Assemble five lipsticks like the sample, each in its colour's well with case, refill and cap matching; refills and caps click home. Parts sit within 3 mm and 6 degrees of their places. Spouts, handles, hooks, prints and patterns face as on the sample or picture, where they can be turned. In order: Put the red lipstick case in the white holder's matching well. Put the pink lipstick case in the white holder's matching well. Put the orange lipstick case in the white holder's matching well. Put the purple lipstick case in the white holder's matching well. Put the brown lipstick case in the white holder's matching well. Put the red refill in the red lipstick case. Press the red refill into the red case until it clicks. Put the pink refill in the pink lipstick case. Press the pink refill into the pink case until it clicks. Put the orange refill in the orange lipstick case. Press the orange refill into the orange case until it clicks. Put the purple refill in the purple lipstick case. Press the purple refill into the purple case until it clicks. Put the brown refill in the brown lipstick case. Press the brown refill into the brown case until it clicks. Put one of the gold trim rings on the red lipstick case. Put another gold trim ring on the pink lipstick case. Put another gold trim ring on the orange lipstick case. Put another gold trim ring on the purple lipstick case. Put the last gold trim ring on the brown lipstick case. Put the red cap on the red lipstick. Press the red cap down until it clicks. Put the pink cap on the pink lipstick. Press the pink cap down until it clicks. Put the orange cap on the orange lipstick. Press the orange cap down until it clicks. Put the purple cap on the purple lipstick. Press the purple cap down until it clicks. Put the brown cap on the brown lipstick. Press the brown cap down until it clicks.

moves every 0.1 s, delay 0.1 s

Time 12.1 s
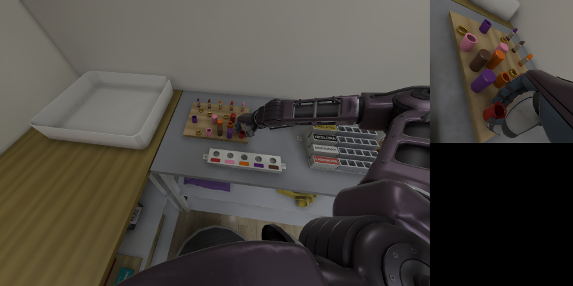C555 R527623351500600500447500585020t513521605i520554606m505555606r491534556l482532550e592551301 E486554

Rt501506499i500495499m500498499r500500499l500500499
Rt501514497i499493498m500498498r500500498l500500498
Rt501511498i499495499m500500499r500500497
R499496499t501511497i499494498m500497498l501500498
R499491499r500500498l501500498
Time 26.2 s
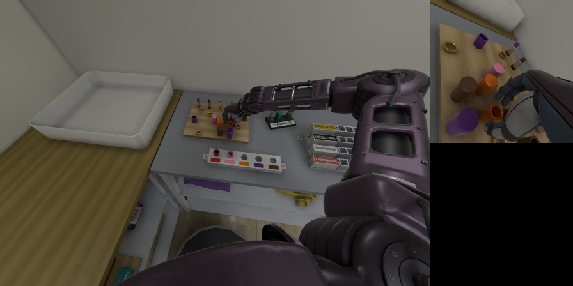C555 R515622363500600500440500580034t513516604i520562605m505563605r492534555l482533550e580549311 E486554

hold
hold
Rt500504500i500495500m500495500
hold
Ri500495500m500495500
Rt500503500i500495500m500495500
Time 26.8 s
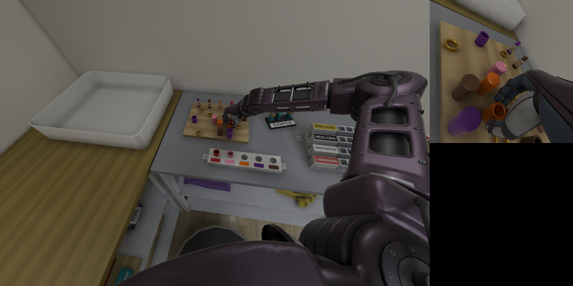C555 R515623363500600500440500580027t513519604i520558605m505559605r492534555l482533550e580550311 E486554

Rt500503500i500495500m500495500
Rt500503500i500495500m500495500
Rt500504500i500495500m500495500
Rt499500500i500499500m500499500
Rt500505499i499498499m500498499
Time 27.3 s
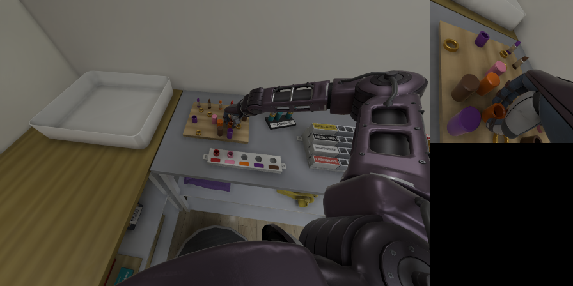C555 R515623363500600500440500580019t513521605i520553606m505553606r492534555l482533550e580550311 E486554

Rt501511497i499496498m500496498r500500497l500500498
Rt501515496i499494498m500494497l501500498
hold
R499497499i499493498m499494498r500500498l501501498
R499491499r500500498e501493499
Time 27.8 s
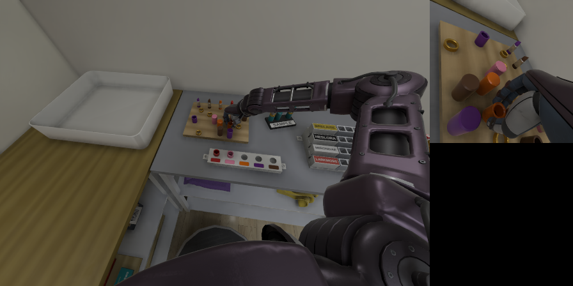C555 R515623363500600500440500580017t513523604i520553605m506553605r492534553l482533548e580550311 E486554

R500482498r500500498l500500498e503487497
R501471496r500500498l500500498
R503468487500497500500
R507472473500494500500r500500498l500500498
R512484459500492500500
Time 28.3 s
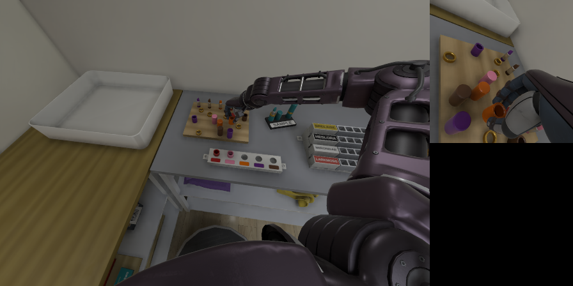C555 R517612360500600500438500579017t513523604i520552605m505552605r492534550l482534545e583544309 E486554

R515496451500491500500
R515507448500490500500r500501499l500501499
R515514448499490500500
R513519451499490500500
R511521458499492500500
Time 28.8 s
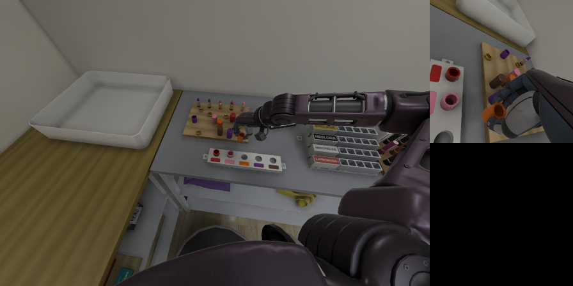C555 R524612337500600500427499568017t513523604i520552605m505552605r492535548l482535543e597547295 E486554

R508520469500494499500r499501499
R505516481500496499500
R502510491
R500505496499499500500
hold
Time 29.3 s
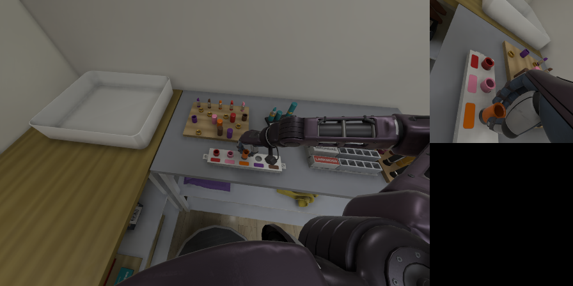C555 R527620325500600500422500562017t513523604i520552605m505552605r491536547l482535543e603552287 E486554

R499500500
hold
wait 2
R499500500501500500500
R499501500
R498502499502500500500
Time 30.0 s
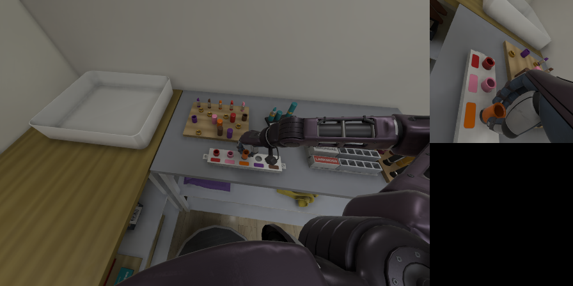C555 R527620326500600500421500562017t513523604i520552605m505552605r491536547l482535543e603552287 E486554

R498504499
R499505499
R499506500e500505499
R499507500
R499507500
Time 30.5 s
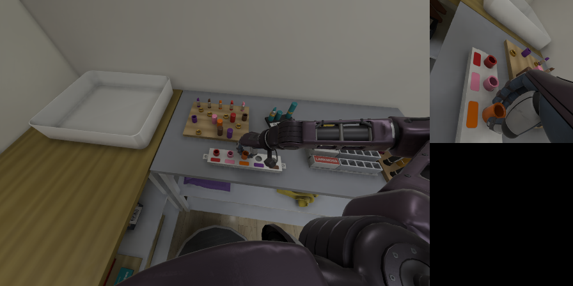C555 R527622325500600502421499562017t513523604i520552605m505552605r491536547l482535543e603553287 E486554

R499506500
R499506499
hold
hold
hold
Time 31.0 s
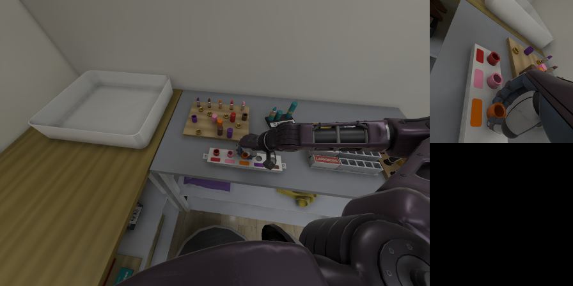C555 R527625325500600502421499562019t513522604i520553605m505553605r491536547l482535543e602554288 E486554

Rt500508498i499495499m500496498
Rt500502500i500499500m500499500
Rt500498500i500502500m500502500
R500501500t500497500i500504500m500504500
Rt500494500i500508500m500509500r500500501l500500501
Rt500493500i500508500m500509500r500500503l500500502
Rt500493500i500506500m500506500r500499503l500499502
Rt500495500m501502500r500499505l501498505
R499498500t500496500l500499503
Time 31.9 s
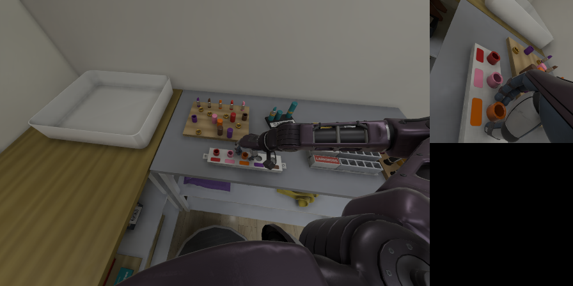C555 R527625326500600502421499562035t513515604i520562605m505563605r491535550l482534545e602554288 E486554

R499492500r500499504l500500503
R496486502t500501500
R490483507500502500500t500503500r500500502l501499502
R483482514500503500500l501499502
R478485519499504500500t500503500
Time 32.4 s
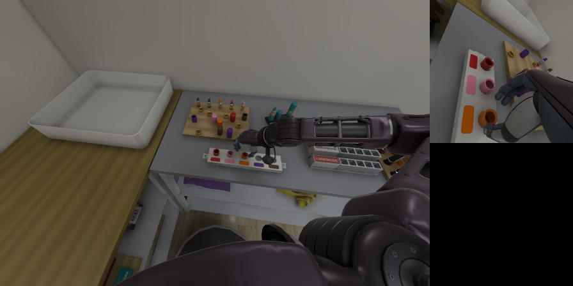C555 R525620327500600502422499563036t513514604i520563605m506563605r491534555l482533549e602553289 E486554

R475488522500505500500
R474491523500505500500
R474493524500505500500
R473494523500505500500
R473495523500505500500
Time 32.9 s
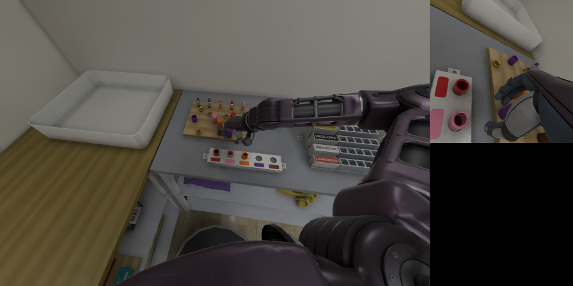C555 R513615339500600501428500569034t513516604i520563605m506563605r491534556l482532550e592550301 E486554

R473495523500505500500
R474496523500505500500
R474496524501506500500
R474497523501506500500
R474497523500505500500e470496517
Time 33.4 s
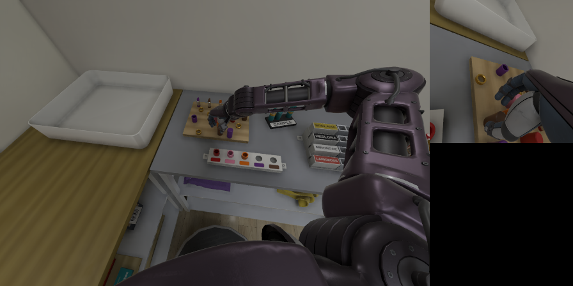C555 R500613351500600501434500575034t513516604i520563605m506563605r491534556l482532550e578549312 E486554

R473498523500505500500
R473499524500505500500
R474501523501505500500
R474500523501505500500
R474502523500505500500
